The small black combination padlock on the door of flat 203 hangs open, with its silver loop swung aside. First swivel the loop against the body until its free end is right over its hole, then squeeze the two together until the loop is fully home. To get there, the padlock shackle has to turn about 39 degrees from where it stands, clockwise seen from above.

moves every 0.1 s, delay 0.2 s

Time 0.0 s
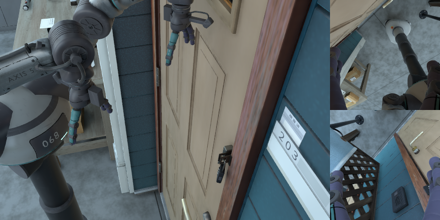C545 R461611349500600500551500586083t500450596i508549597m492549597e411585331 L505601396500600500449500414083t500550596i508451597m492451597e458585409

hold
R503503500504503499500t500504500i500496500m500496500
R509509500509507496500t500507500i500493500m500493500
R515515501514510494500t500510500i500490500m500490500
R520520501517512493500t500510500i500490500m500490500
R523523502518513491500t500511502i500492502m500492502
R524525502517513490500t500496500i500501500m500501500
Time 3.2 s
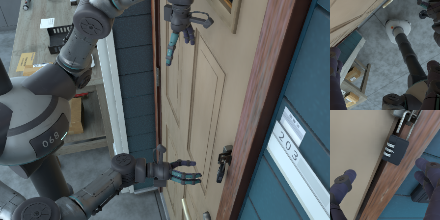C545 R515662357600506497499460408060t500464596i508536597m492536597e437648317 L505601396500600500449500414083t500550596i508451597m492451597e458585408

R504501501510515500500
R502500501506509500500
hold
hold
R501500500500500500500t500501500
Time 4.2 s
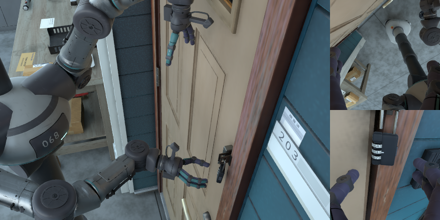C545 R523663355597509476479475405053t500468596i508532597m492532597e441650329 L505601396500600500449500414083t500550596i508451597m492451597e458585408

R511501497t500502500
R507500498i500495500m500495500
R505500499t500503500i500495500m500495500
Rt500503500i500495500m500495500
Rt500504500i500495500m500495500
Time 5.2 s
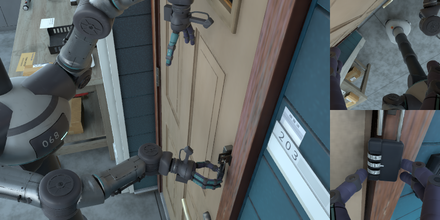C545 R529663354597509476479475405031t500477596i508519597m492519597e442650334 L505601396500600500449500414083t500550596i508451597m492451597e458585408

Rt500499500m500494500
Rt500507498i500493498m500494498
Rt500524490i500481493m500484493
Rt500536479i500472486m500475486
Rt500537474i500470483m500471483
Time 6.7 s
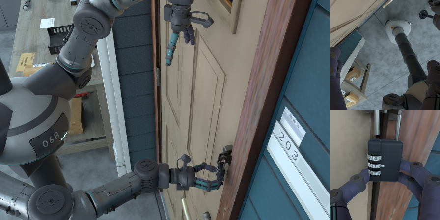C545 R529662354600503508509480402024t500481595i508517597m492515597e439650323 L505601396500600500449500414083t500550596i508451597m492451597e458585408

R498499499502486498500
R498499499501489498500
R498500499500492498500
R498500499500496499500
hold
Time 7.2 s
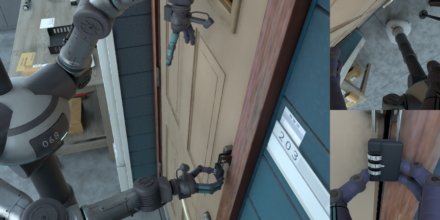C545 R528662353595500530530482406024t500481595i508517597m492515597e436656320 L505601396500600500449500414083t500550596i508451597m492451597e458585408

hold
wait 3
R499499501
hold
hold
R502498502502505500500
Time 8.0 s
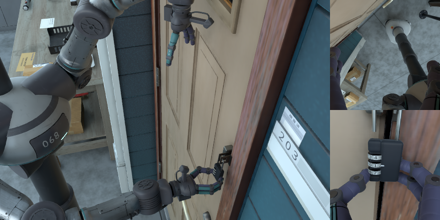C545 R528662353595500531530482406024t500481595i508517597m492515597e435656320 L505601396500600500449500414083t500550596i508451597m492451597e458585408

R504497504504512500500
R503497504503515500500
R501497503501514500500
R500496501500508500500
R499494500
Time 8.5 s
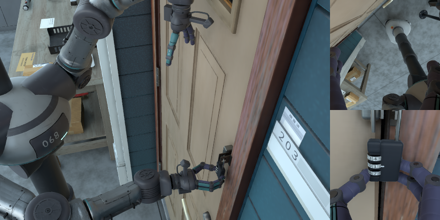C545 R529661354599499512512486402024t500481595i508517597m492515597e438652323 L505601396500600500449500414083t500550596i508451597m492451597e458585408

R499493500t500534477m500469481
R499493499
R499494500
R500495500
R500496500
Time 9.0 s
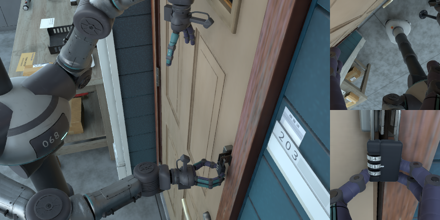C545 R529658354599499510510486402024t500481595i508517597m492515597e438650323 L505601396500600500449500414083t500550596i508451597m492451597e458585408

R499497500
R498500500 L498499500
R498502500
R499504500
R500505500
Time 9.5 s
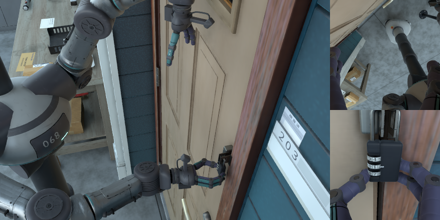C545 R529659354599498510510486402024t500481595i508517597m492515597e438650323 L505601396500600500449500414083t500550596i508451597m492451597e458585408

R500504500
R500503500
hold
hold
hold
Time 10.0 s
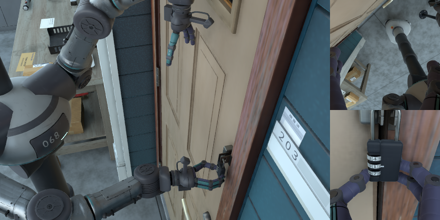C545 R529661354599499510510486402024t500481595i508517597m492515597e438652323 L505601396500600500449500414083t500550596i508451597m492451597e458585408

hold
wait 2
R499500500t500520492i500482494m500482493
R498501500t500499500i500499500m500499500
Ri500501500m500501500
hold
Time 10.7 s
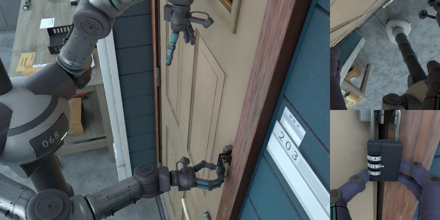C545 R529661354599499510510486402026t500480595i508518597m492515597e438652323 L505601396500600500449500414083t500550596i508451597m492451597e458585408

Rt500501500m500501500
R498499500t500500499i500501500
R494499500t500496500i500505500m500505500
R487500499t500491500i500510499m500511499e494503488
R477500498t500488501i500511500m500513500e488504479
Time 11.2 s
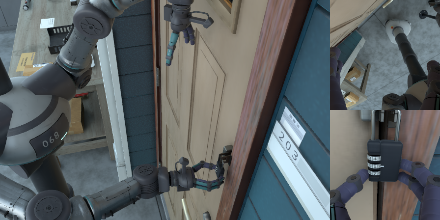C545 R528661354599499510510486402031t500477595i508521597m492518597e438652322 L505601396500600500449500414083t500550596i508451597m492451597e458585408

R468500497t500488501i500511500m500513500
R463499496t500488501i500511500m500512500
R464499496t500493500
R472500498t500497500
R481500499t500501500
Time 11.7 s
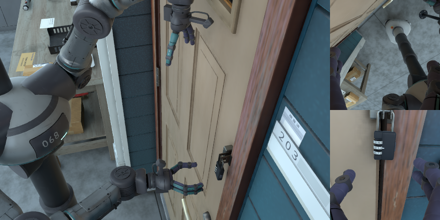C545 R512661352599499510510486402064t500460596i508536597m492536597e430653309 L505601396500600500449500414083t500550596i508451597m492451597e458585408

R491500500t500501500
hold
hold
hold
hold
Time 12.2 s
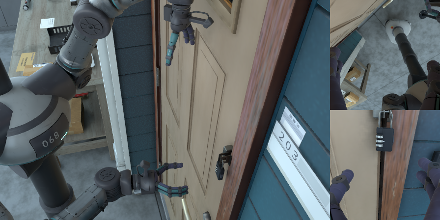C545 R507661352599499510510486402065t500461596i508538597m492538597e428653306 L505601396500600500449500414083t500550596i508451597m492451597e458585408

hold
hold
hold
hold
hold
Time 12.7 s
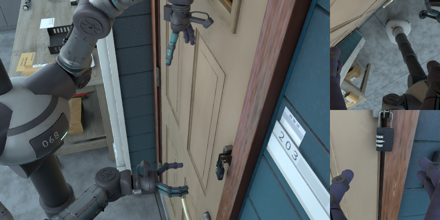C545 R507661352599499510510486402065t500461596i508538597m492538597e428653306 L505601396500600500449500414083t500550596i508451597m492451597e458585408

hold
hold
hold
hold
hold
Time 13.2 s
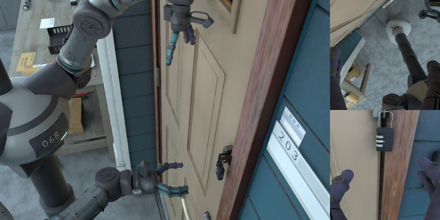C545 R507661352599499510510486402065t500461596i508538597m492538597e428653306 L505601396500600500449500414083t500550596i508451597m492451597e458585408

done
